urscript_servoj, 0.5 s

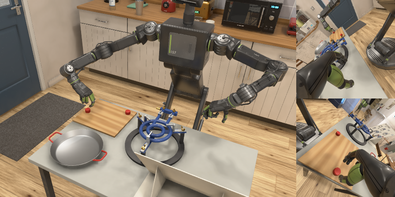R joints 47 53 -38 55 99 -92 -96, 477 -424 78, 1 0 -100, 5 100 0, 44, tips 15 17 124, 23 76 126, 6 76 125, -10 40 66, -22 39 60. L joints 64 72 -69 100 117 -75 -68, 396 298 166, -4 -1 -100, -1 100 -1, 66, tips 15 -6 124, 23 -87 125, 6 -87 125, -10 -40 66, -22 -39 60. Torso joints 416. Base. Camera 1490 394 967, -76 -33 -56, -41 91 3
servoj([0.8265, 0.9332, -0.6654, 0.9680, 1.7263, -1.6004, -1.6811]) # right
rq_move(138) # right
set_thumb([0.015, 0.017, 0.124]) # right
set_index([0.023, 0.076, 0.126]) # right
set_middle([0.006, 0.076, 0.125]) # right
set_ring([-0.010, 0.040, 0.066]) # right
set_little([-0.022, 0.039, 0.060]) # right
servoj([1.1218, 1.2618, -1.1967, 1.7411, 2.0490, -1.3009, -1.1883]) # left
rq_move(79) # left
set_thumb([0.015, -0.006, 0.124]) # left
set_index([0.023, -0.087, 0.125]) # left
set_middle([0.006, -0.087, 0.125]) # left
set_ring([-0.010, -0.040, 0.066]) # left
set_little([-0.022, -0.039, 0.060]) # left
set_torso([0.416])
set_base([0.000, 0.000, 0.0000])

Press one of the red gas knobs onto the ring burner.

servoj([0.8350, 0.9232, -0.6711, 0.9396, 1.7134, -1.6018, -1.6972]) # right
rq_move(137) # right
set_thumb([0.015, 0.018, 0.124]) # right
set_index([0.023, 0.077, 0.126]) # right
set_middle([0.006, 0.077, 0.125]) # right
set_little([-0.021, 0.039, 0.060]) # right
set_index([0.024, -0.088, 0.126]) # left
set_middle([0.006, -0.088, 0.125]) # left
set_ring([-0.010, -0.040, 0.065]) # left
set_little([-0.021, -0.039, 0.059]) # left
